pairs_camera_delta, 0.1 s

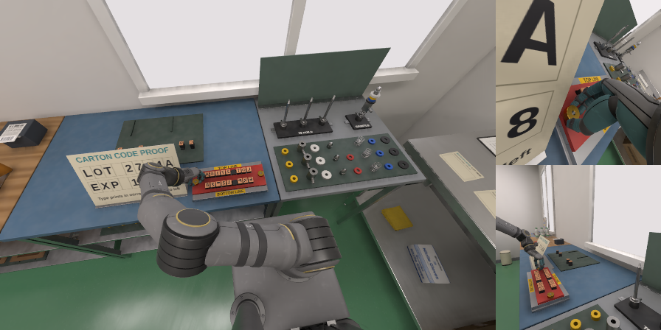R -211 67 741, 0 54 84, 78 -52 34, 16, tips 9 24 104, 19 53 105, 3 52 104. Base. Head -9 57. Camera 705, 0 -54 -84

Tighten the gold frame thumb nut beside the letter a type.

position x=+0 y=+1 z=+2 rotation rx=+0.0 ry=+0.6 rz=+0.9 grip=-15 thumb thumb_x=+4 thumb_y=+5 thumb_z=-1 index index_x=-1 index_y=-4 index_z=-1 middle middle_x=+0 middle_y=-1 middle_z=-1 | base forward=+0 left=+0 turn_left=+0.0
